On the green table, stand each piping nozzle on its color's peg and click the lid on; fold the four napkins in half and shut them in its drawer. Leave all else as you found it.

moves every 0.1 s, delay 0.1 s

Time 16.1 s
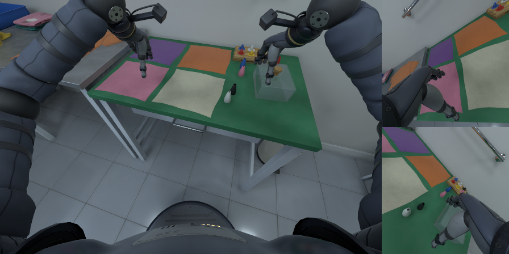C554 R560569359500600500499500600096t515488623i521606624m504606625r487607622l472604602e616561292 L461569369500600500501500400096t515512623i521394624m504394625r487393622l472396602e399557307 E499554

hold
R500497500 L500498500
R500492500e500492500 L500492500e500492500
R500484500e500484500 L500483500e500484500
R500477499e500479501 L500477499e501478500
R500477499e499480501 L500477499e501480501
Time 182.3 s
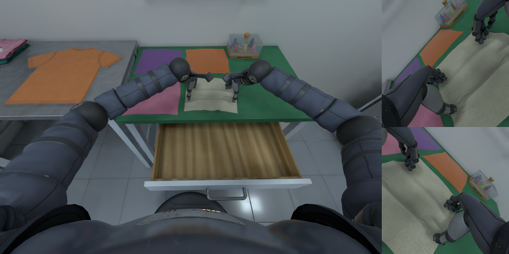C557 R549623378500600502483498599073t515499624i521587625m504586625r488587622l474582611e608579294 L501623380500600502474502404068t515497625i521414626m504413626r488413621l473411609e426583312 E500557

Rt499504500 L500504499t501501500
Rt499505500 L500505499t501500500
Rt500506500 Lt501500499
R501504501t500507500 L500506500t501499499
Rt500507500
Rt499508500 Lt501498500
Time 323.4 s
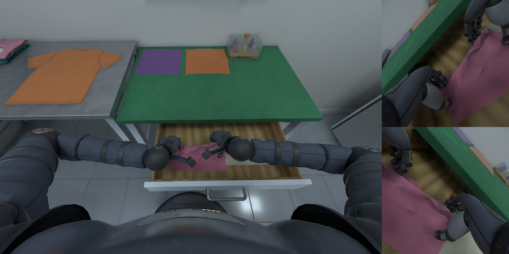C557 R528650318501600498477502597066t515506625i522587625m504587625r488588622l473589609e613592279 L483651312499600500479500402032t515477625i521429626m504430625r487429622l472427610e397591294 E500557

L499503500m501500500
L499503500i500501500m500502500
Lt501502500i500500499m500501500r500499500l500499500
L499504500
L499503499t501504500i500497500m500498500r500497500l500497500
L499503498t501504500
L499503497t501507500i500496500m500496500r500497500l500496500
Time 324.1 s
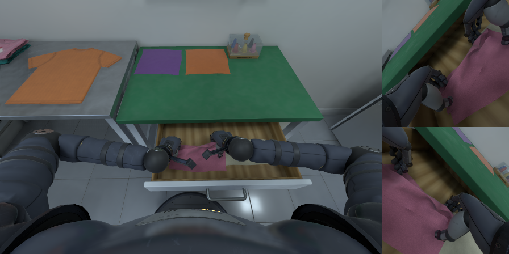C557 R528651318501600498477502597066t515506625i521587625m504587625r488588622l473589609e613592279 L483651312499600502479502402033t515477624i521428625m504428625r487427622l472426610e397592294 E500557

Ri500501500 L499503497t501508501i500498500
L500503497t501509501i500497500m500496500r500497499l500497500
L500504497t500509501m500496500
Rm500499501 L499504497t501510500i500497500m500496500r500497500l500497500
L499504497t501511500m500498500
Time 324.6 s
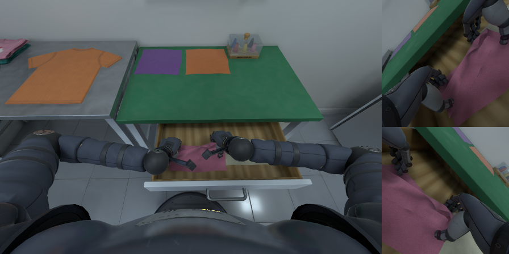C557 R528651318501600498477502597066t515506625i521587625m504587625r488588622l473589609e613592279 L483651311499600502479502402042t515481624i521424625m504423625r487423621l472421610e398592293 E500557

L499504497t501511500i500497500m500498500r500497500l500497500
L500503496t501510500i500497500m500498500r500497500
Lt501510500i500496500m500496500r500496500l500497500
L499504497
Ri500499500 L499504497t501507500i500496500m500496500r500496500l500496500
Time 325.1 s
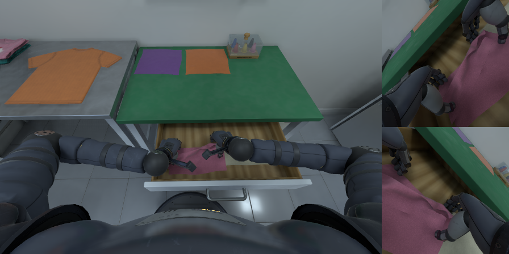C557 R529650318501600498477502597066t515506625i521588625m504587625r488588622l473589609e613592279 L483651310499600502479502402057t515491624i521419625m504419625r487419622l472417610e398593293 E500557

L499504497
L499503497t501506500i500497500m500497500r500497500l500497500
L499503497t502504501
L500503497t502504501i500497500m500497500r500497500l500497499
L500504497
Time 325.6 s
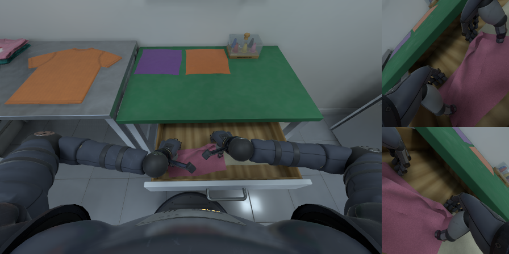C557 R529650318501600498477502597066t515506625i521587625m504587625r488588622l473589609e613592279 L483651309499600502479502402067t515497624i521415625m504415625r487414622l472412610e397593293 E500557

L499504497t501502500
Lt502501500
Lt502500500
Rm500501500 Lt502500500
Lt502499500
Lt502499500
Lt502498500
L499503500
R501501500 L500502500t502497500l500498499
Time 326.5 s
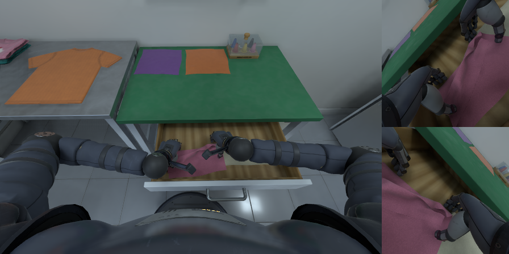C557 R529651318501600498477502597066t515506625i521587625m504587625r488588622l473589609e613592279 L483651308499600501479501402069t515497624i521413625m504413625r487412622l473412610e397593292 E500557

R500498501499500500500 L500500501
R500494501500500500500 L500498501t501497500
R500490502501500501500m500499500 L500495501t501497500
R500489502 L500493501t499499500
R499489501501500500500 L500493501500500499500
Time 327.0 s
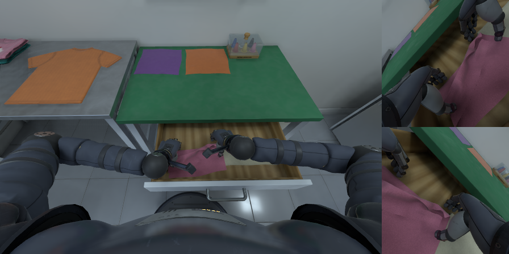C557 R529647318500600498477502597066t515506625i521587625m504587625r488588622l473589609e614591279 L483649308499600502479502402066t516493624i521413625m504413625r487412622l473414610e397593292 E500557

R499491501501500500500 L500495501
R499492502501500501500t500503500i500497500m500497500r500497500l500496500 L500496502t499496500i500504500m500503500r500503500l499499499
R500494502t500511500i500488500m500488500r500489500l500487500 L500496502t499487500i500512500m500512500r500512500l499507499
R499496502501500500500t500511500m500488500r500489500l500487500 L500497502i500512500m500512500l499507499
R499497502t500511500i500488500m500488500r500488500l500488500 L500498503t500489500i500512500m500512500r500512500
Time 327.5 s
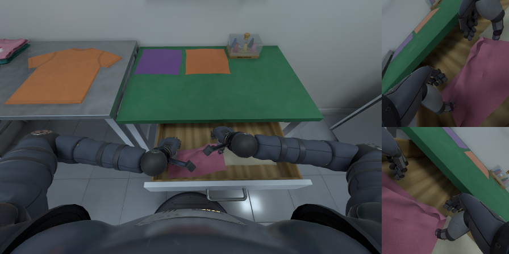C557 R528643319500600500477500597052t515512625i521580626m504580626r488581622l473580609e614590279 L483647309500600502479502402051t515486624i521420625m504420625r487419622l473419611e397592293 E500557

R498498502501500500500t500510500i500489500m500489500r500488500l500494500 L500499503t500490500i500512500m500512500r500512500l500508499
R499499502t500510500i500495500m500495500r500494500l500495500 L500499503t500491500i500505500m500505500r500505500l500510500
R499499502t500503500i500496500m500496500r500495499l500497500 L499499503t500498500i500505500m500505500r501506500l500505500
R499499502501500500500 L499499503t500497500l500504500
R498499502t501504498i500495499m500497499r500498500 L500500503t501496499i500504499
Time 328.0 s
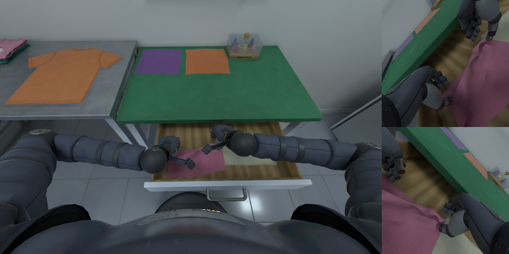C557 R527642320500600502477499597029t515524625i521568626m504568626r488568621l473570609e613590280 L482646311500600502479502402027t515475624i521433625m504433625r488433622l472429609e396591293 E500557

R499500502t500503500i500499500m500499500 L500500503t500498500i500501500m500501500
R499500502t500504499i500498499 L500499503t500496499i500503499m500502499
R499500502501500501500t500507498i500497499m500498499 L500499503t501490498i499506499m500504499
R498500502t500499500i500501500m499500500 L500500503t500501500i500499500m501500500
R499501502m500501500 L499500503t500503501i500497501m500499501
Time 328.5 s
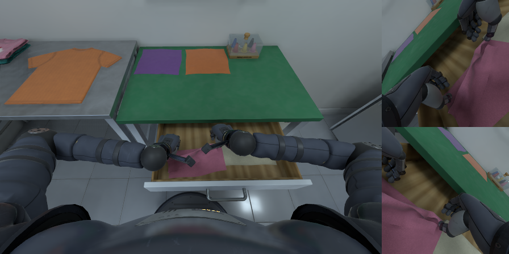C557 R527642321499600503477497597019t515531623i521564624m504566625r488567622l473570609e613590281 L482646312500600502479502402014t516466623i521438624m504436625r488434622l473431609e396590293 E500557

R499502502501500500500m500501501 L499500503
R499503502 L500501503
R499504501 L500502502
R499506501 L500504502
R499509500 L500505501
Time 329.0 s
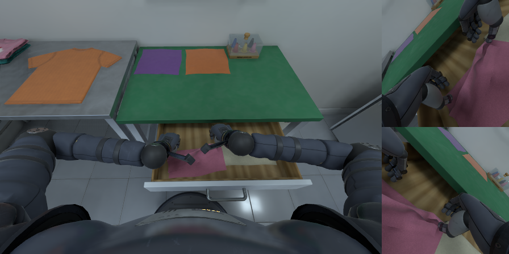C557 R526644322499600503477497597025t515527624i521566625m504567626r488567622l473570609e612591280 L482646314500600502479502402022t515472624i521435625m504434626r488434622l473431609e396590293 E500557

R500510500 L500506500e500499501
R500510500 L500506500
R500508500 L500504500
R500506500 L500503500
hold
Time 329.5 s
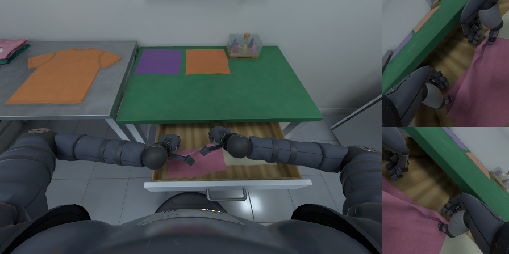C557 R526649322499600503477496597025t515527624i521566625m504567626r488567622l473570609e611593279 L482649314500600502479502402022t515472624i521435625m504434626r488434622l473431609e396590293 E500557

hold
hold
R500498500502500500500
R499496501504500501500e501499500
R499496503505500501500e501499500
